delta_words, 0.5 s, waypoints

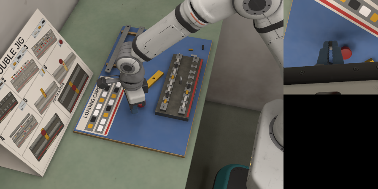R -54 940 713, -1 100 0, -29 0 96, 7. Camera 991, -2 77 63, 100 3 0

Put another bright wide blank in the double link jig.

R right 47 up 25 away 30 cw 33 close 7
